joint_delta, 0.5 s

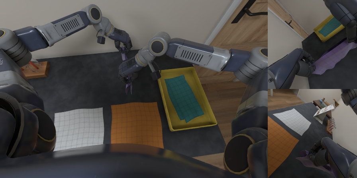R joints 23 76 -94 93 98 -56 -40, 380 60 143, 0 1 -100, -23 97 1, 0, tips 16 43 122, 21 57 125, 4 56 124, -13 54 121, -28 55 109. L joints 36 81 -95 68 113 -56 -54, 565 111 139, 0 0 -100, -25 97 0, 1, tips 16 -43 122, 21 -58 125, 4 -60 125, -13 -55 122, -28 -57 110. Torso joints 613. Base. Head 6 64. Camera 96 7 653, 43 4 -90, 10 -99 0

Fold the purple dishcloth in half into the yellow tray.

R497546546517534461530500t501511495i499492497m500497499r500501500l500500500 L504544528515516464530499t502488495i500508497m500505498r500500500l500500500 T499 B500500500 E500500
